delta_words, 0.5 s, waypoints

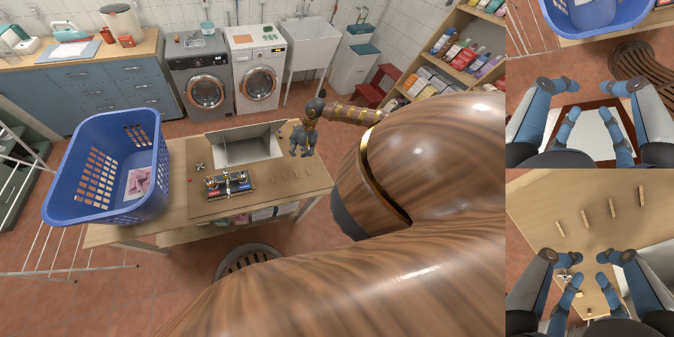R 252 735 565, 0 100 -1, -61 0 79, 42, tips 0 -31 179, 30 0 179, 0 30 179, -31 0 179. L -588 352 18, 0 100 0, 67 0 74, 60, tips 0 40 178, 40 0 178, 0 -40 179, -40 0 178. Base. Head -28 58. Camera 1658, 0 85 53, 100 0 0

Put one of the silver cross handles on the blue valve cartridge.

R right 87 down 35 away 75 cw 7 open 1t500500500i500500500m500500500r500500500 L right 0 tipaway 0 open 1t500500500i500500500m500499500r500500500 B500500500
